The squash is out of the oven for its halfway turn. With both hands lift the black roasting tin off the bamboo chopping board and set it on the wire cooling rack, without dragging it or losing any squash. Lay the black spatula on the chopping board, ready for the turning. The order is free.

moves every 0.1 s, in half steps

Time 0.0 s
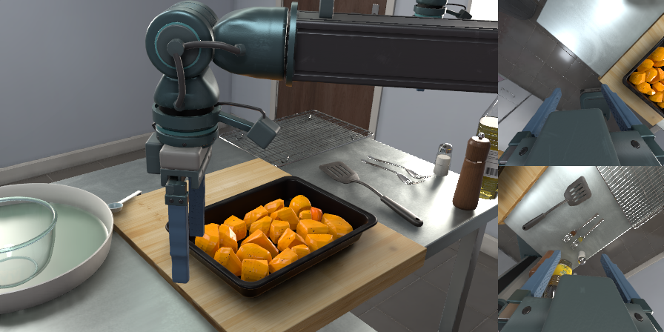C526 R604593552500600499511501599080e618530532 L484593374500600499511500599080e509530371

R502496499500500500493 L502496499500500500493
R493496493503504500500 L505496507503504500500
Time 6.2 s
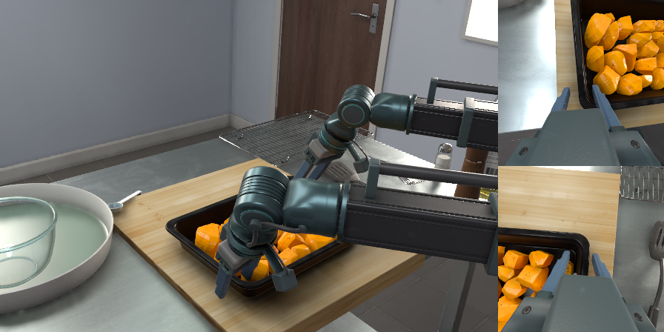C526 R533640505466589530576507565044e577584477 L497640420486589544575480564044e530584387

R507496503502500499494 L504494499500500500494
R512498506500502497460 L506496501500500500460
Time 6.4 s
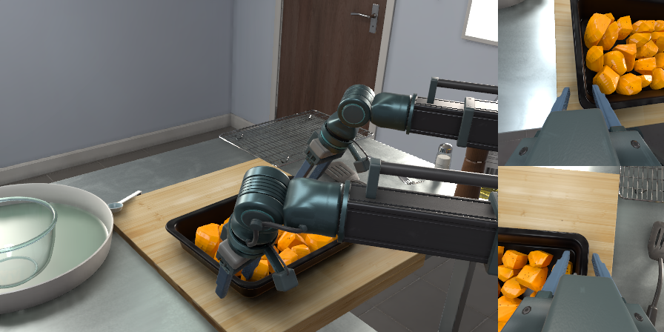C526 R534640506467589531576506565044e578584477 L497640420486589544575480564044e530584387

R509498506500502497460 L504496502500500500460
R504496502500500500460 L503496500500500500460
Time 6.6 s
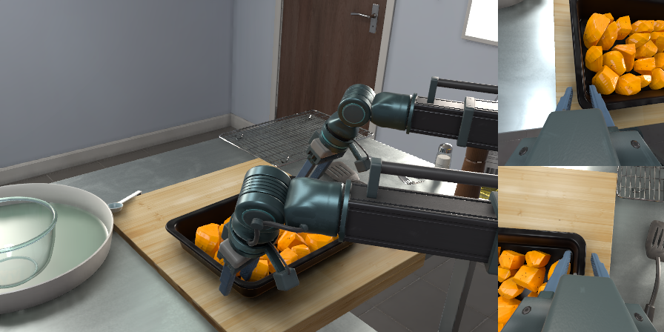C526 R535640506468589531576505564033e578584477 L497640421486589544575480564026e531584387

R502496499500500500460 L502496499500500500467
hold
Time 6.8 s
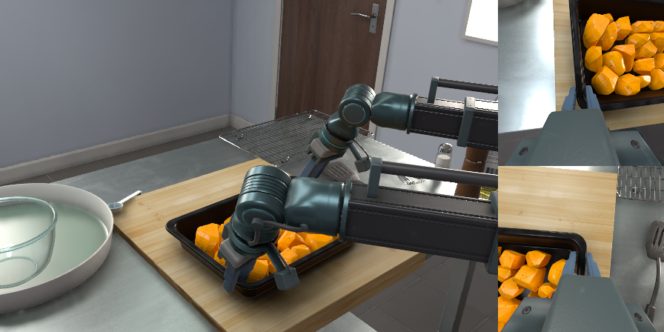C526 R534640506467589531576506565019e578584477 L497640421486589544574480564018e531584387

hold
hold
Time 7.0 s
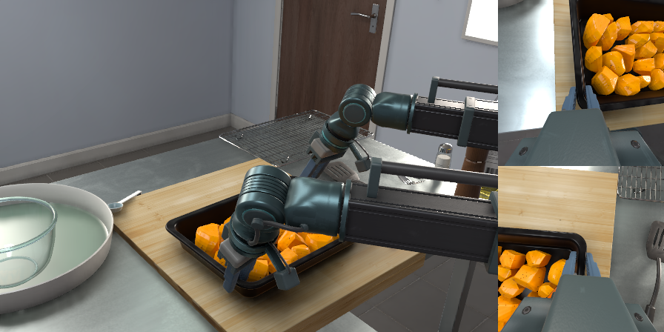C526 R534640506467589530576506565019e578584478 L497640421486589544574480564018e531584387

hold
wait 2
R503492500 L500492497
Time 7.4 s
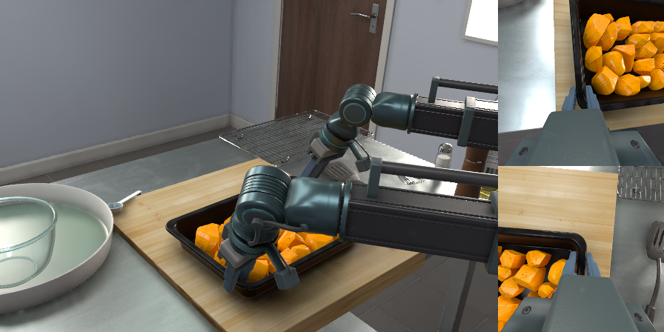C526 R534640506466589530576506565019e578584478 L497640421486589544574479564018e531584387

R503478500e496482498 L500478497e499482498
R503460500e496466498 L502460496e499466498
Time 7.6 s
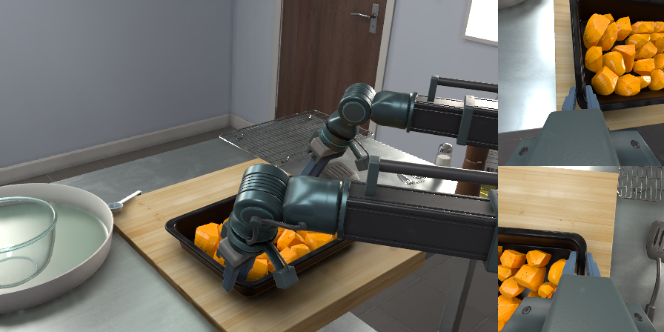C526 R534639506467590530576506565019e578583478 L497639421487589544574479564018e530583388

R504446502e498456497 L505448497e502456496
R504442499e500454493 L504442495e503454493
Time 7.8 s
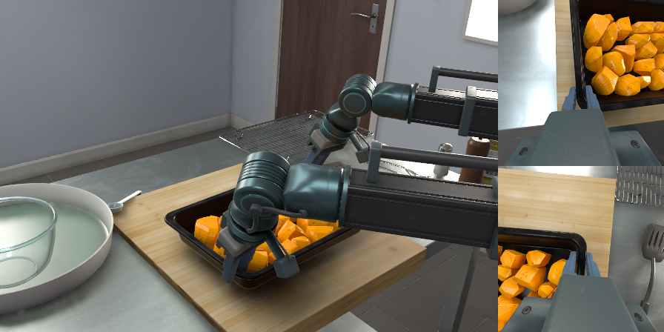C526 R534636506467590530576506565018e578578478 L497635421487589544574479564018e530578388

R504452499e500464493 L504452495e503464493
R503472500e495482496 L504470495e500482497
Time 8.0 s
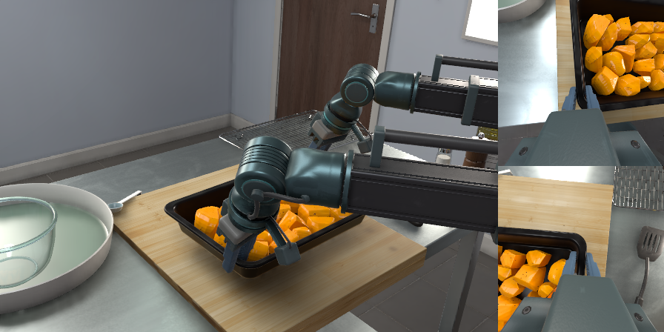C526 R534630506467590530576507565018e578573478 L497629421487589544574479564018e531573387

Re496498498 Le499498498
hold
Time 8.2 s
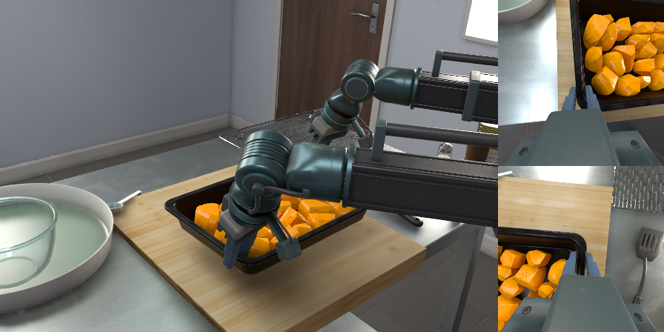C526 R534629506467590529576506565018e578572478 L497628421487589544574479564018e531572387

hold
hold
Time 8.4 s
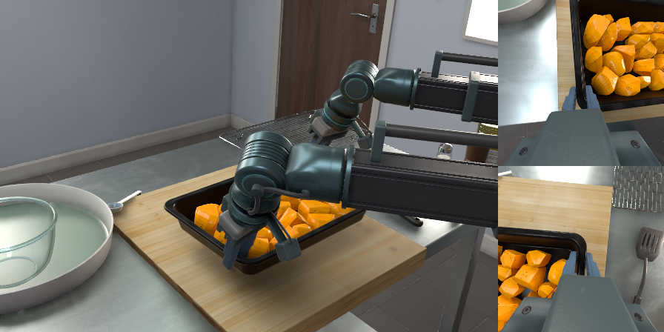C526 R534629506467590529576506565018e578572478 L497628421487589544574479564018e531572387

R506492513 L506494508
R507494527504500499500 L508494521501500502500
